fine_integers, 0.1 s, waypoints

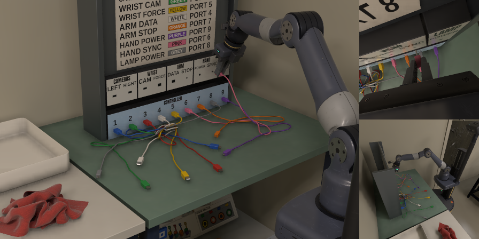R 750 -177 162, 43 -1 -90, -1 -100 0, 12. Base. Camera -599 1120 795, 71 -58 -40, -63 -78 2
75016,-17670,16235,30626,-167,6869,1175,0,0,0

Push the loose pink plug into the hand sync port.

75962,-17582,16241,30662,-2,6819,0,-15,0,1
